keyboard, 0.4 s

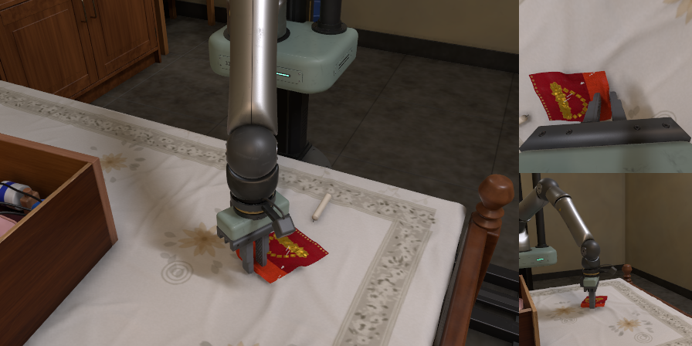R -13 625 606, 0 100 0, -81 0 -59, 16. Camera 638, 0 59 81, 100 1 0

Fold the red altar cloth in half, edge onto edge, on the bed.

> d5 w3 x11
